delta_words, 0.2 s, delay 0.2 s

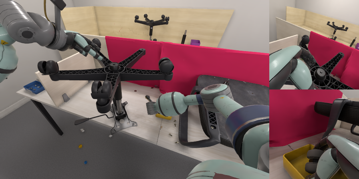R 224 617 562, 16 84 51, 95 -27 16, 64, tips 15 10 124, 24 94 125, 6 85 125, -10 42 61. L -138 159 414, 66 69 30, 42 0 -91, 72, tips 15 -3 124, 24 -90 125, 6 -90 125, -10 -40 66. Camera 646, 0 63 78, 100 -1 0

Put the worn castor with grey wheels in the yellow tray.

R up 8 ccw 1 tipleft 1 open 5t500496500i500497500m500503501r500498504 L right 0 open 1t501500501i500500500m500500500r500500500
